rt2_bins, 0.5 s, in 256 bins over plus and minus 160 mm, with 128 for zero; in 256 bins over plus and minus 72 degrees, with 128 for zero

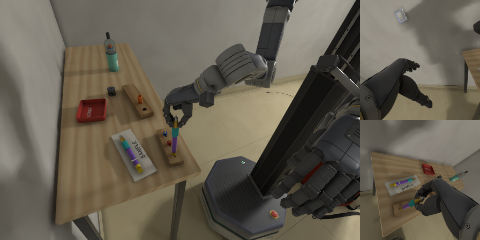R 513 62 952, 3 -1 -100, 80 -60 3, 7, tips 14 36 124, 25 58 125, 6 58 124, -10 43 56, -22 42 51. L 377 331 1044, 34 -7 -94, -78 -58 -24, 96, tips 15 12 123, 21 -106 124, 4 -106 125, -13 -107 122, -28 -104 102. Base. Camera 629 454 1323, -23 -71 -66, -97 25 7

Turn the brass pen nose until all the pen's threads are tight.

0 129 128 128 127 128 46 255 128 128 128 128 128 128 128 128 128 128 128 128 128 128 128 128 128 128 128 128 128 0 128 128 128 128 128 128 128 128 128 128 128 128 128 128 128 128 128 128
